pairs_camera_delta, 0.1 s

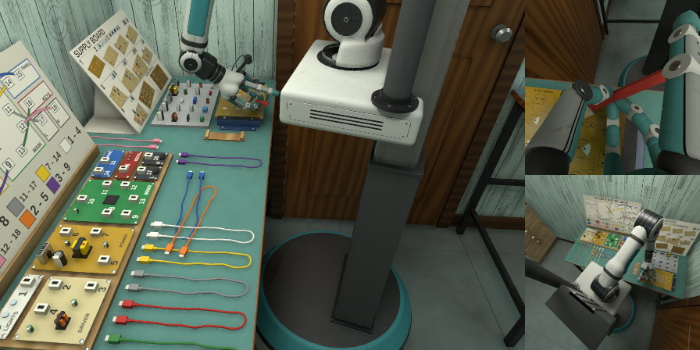R -15 -238 1261, 76 42 49, -47 88 -1, 9, tips 0 -13 146, 100 -32 140, 5 11 145, -6 10 146, -62 -22 146. Base. Camera 1461, 1 -78 -62

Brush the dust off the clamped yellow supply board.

position x=+0 y=+6 z=-5 rotation rx=-1.1 ry=+0.1 rz=-0.2 grip=+7 thumb thumb_x=+0 thumb_y=+30 thumb_z=-25 index index_x=-1 index_y=+0 index_z=+0 middle middle_x=-11 middle_y=-24 middle_z=-18 ring ring_x=+15 ring_y=-23 ring_z=-19 little little_x=+2 little_y=+9 little_z=+0
